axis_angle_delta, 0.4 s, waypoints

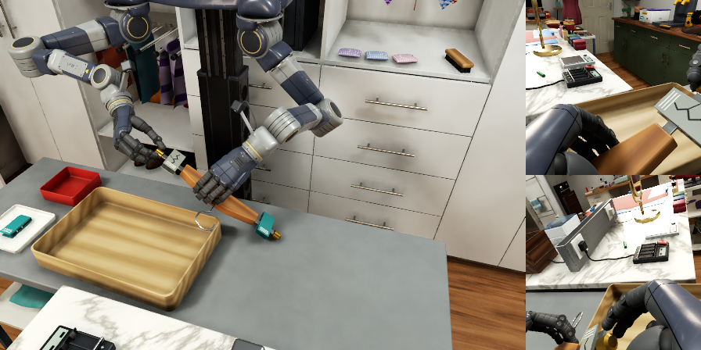R 481 78 219, -1 82 -57, 100 1 -2, 26, tips 15 26 124, 24 68 126, 7 68 126, -10 40 66, -21 40 59. L 484 200 143, 2 -63 -77, -98 15 -14, 40, tips 15 -19 124, 21 -74 126, 4 -75 125, -12 -73 122, -28 -70 109. Base. Camera 1142 561 743, -75 -24 -61, -31 95 0

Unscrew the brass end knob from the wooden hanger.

right position: 0.1 0.0 -0.1; rotation: -0.03 0.82 -0.58 49.3; gripper: 2.6; thumb: 0.0 0.0 0.0; middle: 0.0 0.0 0.0; ring: 0.0 0.0 0.0; little: 0.0 0.0 0.0
left position: 0.0 0.0 0.1; gripper: 2.5; thumb: 0.2 -3.9 -1.4; index: 0.0 2.1 -0.5; middle: 0.1 1.2 -0.4; ring: 0.1 0.6 -0.1; little: 0.0 0.1 0.0
base: 0.0 0.0 0.0
